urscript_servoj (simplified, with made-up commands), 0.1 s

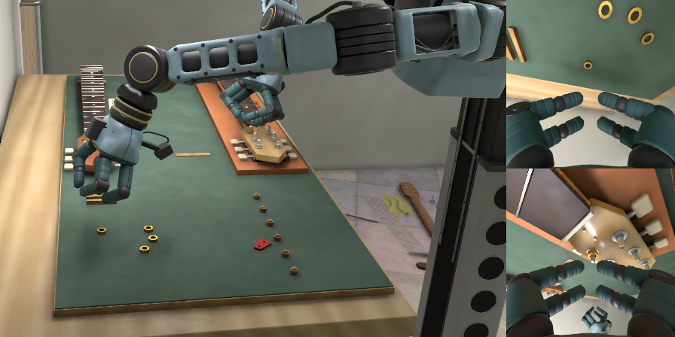R joints 100 37 -116 125 -121 46 140, 421 -9 72, 33 40 -85, -78 63 0, 13, tips 19 -15 109, 19 15 109, -19 14 109, -19 -14 109. L joints 93 36 -111 56 -97 55 138, 693 349 79, 42 16 -89, -37 93 -1, 16, tips 19 16 109, 19 -16 109, -19 -16 109, -19 16 109. Torso joints 717. Base. Camera 580 1346 574, -12 -91 -40, -99 10 7
right: servoj([1.7386, 0.6451, -2.0231, 2.1821, -2.1103, 0.8020, 2.4448])
right: rq_move(225)
right: set_thumb([0.019, -0.015, 0.109])
right: set_index([0.019, 0.015, 0.109])
right: set_middle([-0.019, 0.014, 0.109])
right: set_ring([-0.019, -0.014, 0.109])
left: servoj([1.6245, 0.6346, -1.9398, 0.9831, -1.6944, 0.9660, 2.4121])
left: rq_move(219)
left: set_thumb([0.019, 0.016, 0.109])
left: set_index([0.019, -0.016, 0.109])
left: set_middle([-0.019, -0.016, 0.109])
left: set_ring([-0.019, 0.016, 0.109])
set_torso([0.717])
set_base([0.000, 0.000, 0.0000])

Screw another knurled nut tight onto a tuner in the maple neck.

right: servoj([1.8357, 0.7326, -2.0282, 2.1850, -1.8773, 0.8380, 2.2429])
right: set_thumb([0.019, -0.015, 0.110])
right: set_index([0.019, 0.014, 0.109])
left: servoj([1.5769, 0.5993, -1.9702, 0.9384, -1.6874, 0.9052, 2.4246])
left: rq_move(217)
left: set_index([0.019, -0.017, 0.109])
left: set_middle([-0.019, -0.017, 0.109])
left: set_ring([-0.019, 0.017, 0.109])
set_torso([0.720])
set_base([0.000, 0.000, 0.0003])
